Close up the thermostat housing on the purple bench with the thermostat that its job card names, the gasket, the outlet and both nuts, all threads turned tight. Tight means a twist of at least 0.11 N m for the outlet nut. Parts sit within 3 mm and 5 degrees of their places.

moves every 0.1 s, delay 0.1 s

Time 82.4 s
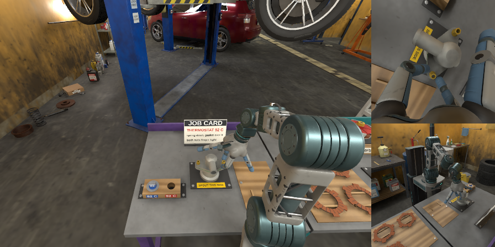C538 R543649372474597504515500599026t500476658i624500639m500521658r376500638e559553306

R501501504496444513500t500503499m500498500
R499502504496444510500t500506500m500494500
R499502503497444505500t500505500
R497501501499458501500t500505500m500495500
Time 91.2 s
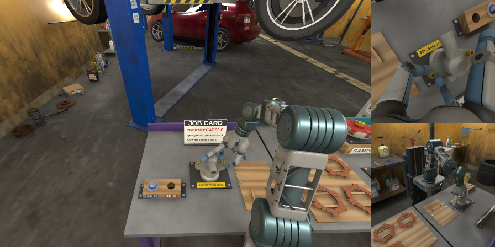C538 R543649372469594488465500594023t500479657i623500639m500521657r377500639e564557317

hold
R500500499500511498500
R499500498501528495500
R499499497501539494500
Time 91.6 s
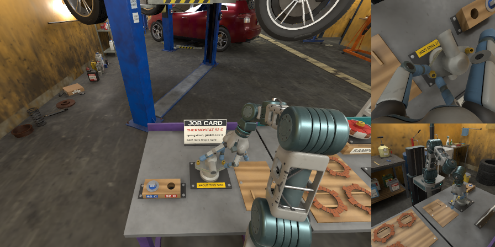C538 R543649372469595492477500597023t500478657i624500638m500521658r376500639e563556316

R499499497500542495500
R500500499500532497500
R500500500500515499500
hold
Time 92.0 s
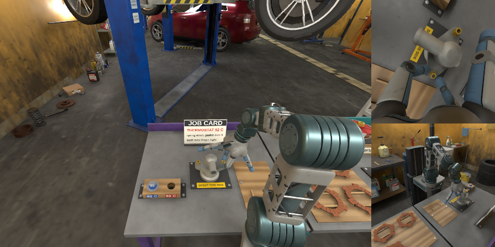C538 R543649372475597507527500596023t500478657i624500638m500521658r376500638e559553305

Rm500499500
Rt500504500m500495500
hold
Rt500504500m500495500
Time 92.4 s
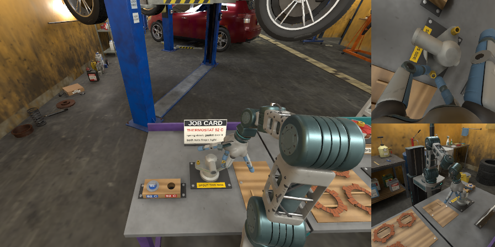C538 R543649372475597507528500596019t500480657i624500638m500519658r376500638e559553304

Rt500504500m500495500
Rt500504500m500495500
Rt500504501m500497500
Rt500501500m500498499
